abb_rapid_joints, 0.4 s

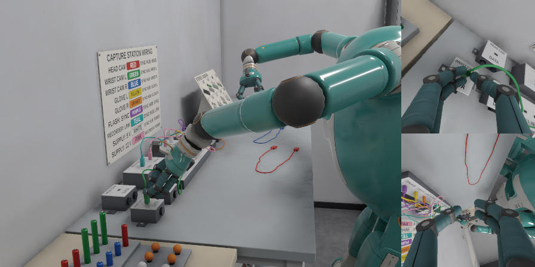R joints 68 92 -64 92 -33 77 16, 415 -308 1005, -12 74 -67, -97 7 25, 23, tips 0 -21 145, 12 19 147, -12 19 147. L joints 65 74 -69 105 -141 49 9, 594 320 879, 68 1 -73, 38 -86 34, 5, tips 0 12 144, 12 -10 146, -12 -10 146. Torso joints 472. Base. Camera 201 1284 1275, 25 -94 -24, -97 -25 -3
T_ROB_R: MoveAbsJ [67.6,91.7,-64.1,92.2,-33.1,76.8,16.1], vmax, fine, tool0;
T_ROB_R: g_MoveTo 22.7;
T_ROB_R: Set_thumb [0.0,-20.6,145.5];
T_ROB_R: Set_index [11.5,19.3,146.8];
T_ROB_R: Set_middle [-11.5,19.2,146.7];
T_ROB_L: MoveAbsJ [65.2,73.8,-69.4,105.0,-140.6,49.4,8.5], vmax, fine, tool0;
T_ROB_L: g_MoveTo 4.6;
T_ROB_L: Set_thumb [0.0,11.6,144.5];
T_ROB_L: Set_index [11.5,-10.4,145.8];
T_ROB_L: Set_middle [-11.5,-9.7,145.8];
Set_torso [471.8];
Set_base [0.0,0.0,0.0];

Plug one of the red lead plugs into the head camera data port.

T_ROB_R: MoveAbsJ [67.5,91.6,-64.1,92.2,-33.2,76.8,16.1], vmax, fine, tool0;
T_ROB_R: g_MoveTo 22.6;
T_ROB_R: Set_thumb [0.0,-19.9,144.8];
T_ROB_R: Set_index [11.5,19.1,146.8];
T_ROB_R: Set_middle [-11.5,19.5,146.8];
T_ROB_L: MoveAbsJ [65.3,76.7,-68.5,109.6,-139.7,51.3,9.4], vmax, fine, tool0;
T_ROB_L: g_MoveTo 24.1;
T_ROB_L: Set_thumb [0.0,21.8,145.7];
T_ROB_L: Set_index [11.5,-20.4,146.8];
T_ROB_L: Set_middle [-11.5,-19.6,146.4];
Set_base [-0.2,-0.1,0.0];
